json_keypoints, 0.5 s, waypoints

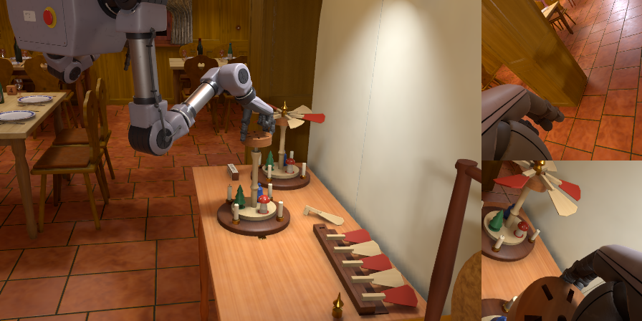R 423 -310 1120, -3 -3 -100, 96 -27 -2, 93, tips 15 -6 125, 25 101 126, 5 101 125, -12 43 55, -28 40 51. L 593 425 1247, 0 0 -100, -100 0 0, 96, tips 15 12 123, 26 -105 124, 5 -106 125, -16 -106 122, -40 -102 103. Base. Camera -699 -1021 1526, 77 53 -35, 57 -82 3
{"right": {"points": [426.6, -307.3, 1239.9, 368.5, -295.0, 1121.4, 476.9, -325.8, 1118.6], "thumb": [15.4, -6.5, 124.6], "index": [25.5, 101.1, 125.7], "middle": [5.0, 101.4, 125.2], "ring": [-11.8, 43.2, 55.5], "little": [-27.7, 39.9, 51.0]}, "left": {"points": [592.6, 424.7, 1367.3, 534.6, 424.7, 1247.3, 650.6, 424.7, 1247.3], "thumb": [15.0, 12.0, 123.1], "index": [25.9, -105.4, 124.4], "middle": [5.0, -106.2, 125.3], "ring": [-16.1, -106.3, 121.7], "little": [-39.7, -102.0, 103.2]}, "base": [0.0, 0.0, 0.000]}

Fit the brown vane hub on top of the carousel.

{"right": {"points": [425.4, -307.2, 1224.4, 374.4, -296.8, 1105.7, 468.8, -323.7, 1103.3], "thumb": [18.0, 32.3, 125.5], "index": [23.5, 82.1, 128.7], "middle": [5.0, 81.4, 124.3], "ring": [-11.6, 43.2, 55.5], "little": [-27.5, 40.0, 50.9]}, "left": {"points": [592.6, 424.8, 1367.4, 534.6, 424.8, 1247.4, 650.6, 424.8, 1247.4]}}
